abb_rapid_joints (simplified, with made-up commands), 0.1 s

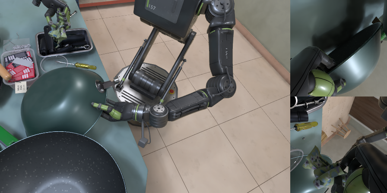R joints 114 92 -120 108 -28 60 3, 420 -296 196, 77 58 -28, -64 70 -33, 0, tips 18 37 106, 19 51 108, 7 45 62, -10 43 56, -22 42 51. L joints 56 32 -61 75 130 -40 110, 608 15 162, 31 -85 41, -7 41 91, 0, tips 16 -41 123, 20 -53 125, 5 -52 125, -12 -54 121, -27 -57 109. Torso joints 275. Camera 849 244 750, -53 -15 -83, -48 86 16
T_ROB_R: MoveAbsJ [114.1,91.9,-120.0,108.0,-28.1,59.6,2.5], v10, fine, tool0;
T_ROB_R: g_MoveTo 0.0;
T_ROB_R: Set_thumb [17.7,37.1,106.0];
T_ROB_R: Set_index [19.3,51.1,108.2];
T_ROB_R: Set_middle [6.7,44.9,62.4];
T_ROB_R: Set_ring [-10.0,43.1,55.8];
T_ROB_R: Set_little [-21.8,41.7,50.7];
T_ROB_L: MoveAbsJ [55.7,32.5,-60.8,74.9,130.0,-39.6,110.3], v10, fine, tool0;
T_ROB_L: g_MoveTo 0.0;
T_ROB_L: Set_thumb [15.7,-40.9,123.4];
T_ROB_L: Set_index [19.5,-52.7,124.7];
T_ROB_L: Set_middle [5.2,-51.8,124.7];
T_ROB_L: Set_ring [-12.3,-54.4,120.5];
T_ROB_L: Set_little [-27.2,-56.7,108.6];
Set_torso [275.5];

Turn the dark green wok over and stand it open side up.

T_ROB_R: MoveAbsJ [113.5,93.7,-119.2,105.9,-28.4,61.3,2.0], v200, fine, tool0;
T_ROB_R: g_MoveTo 0.4;
T_ROB_R: Set_thumb [19.5,52.6,97.2];
T_ROB_R: Set_index [22.3,35.8,97.2];
T_ROB_R: Set_middle [6.6,44.9,62.4];
T_ROB_R: Set_ring [-10.1,43.3,55.7];
T_ROB_R: Set_little [-21.4,41.7,50.6];
T_ROB_L: MoveAbsJ [56.0,32.4,-61.1,74.8,130.1,-39.9,110.9], v20, fine, tool0;
T_ROB_L: Set_thumb [21.2,-75.0,104.3];
T_ROB_L: Set_index [19.7,-33.4,114.8];
T_ROB_L: Set_middle [5.5,-39.3,117.7];
T_ROB_L: Set_ring [-11.3,-50.4,118.6];
T_ROB_L: Set_little [-26.6,-52.3,107.3];
